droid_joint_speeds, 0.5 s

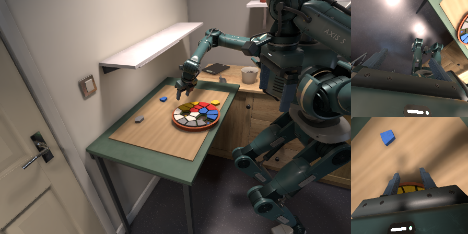R joints 101 44 -107 108 -107 92 121, 487 -258 71, 23 -36 -90, -85 -53 0, 53. L joints 161 65 -116 113 133 -116 51, 284 306 347, 0 0 -100, 0 -100 0, 110. Torso joints 254. Base. Camera 539 776 626, 0 -83 -55, -99 6 -10

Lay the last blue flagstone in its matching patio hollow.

[-0.07, 0.04, 0.00, -0.59, -0.13, -0.37, -0.84, 0.51, 0.00, 0.00, 0.00, 0.00, 0.00, 0.00, 0.00, 0.00, 0.000, 0.000, 0.000, 0.000]
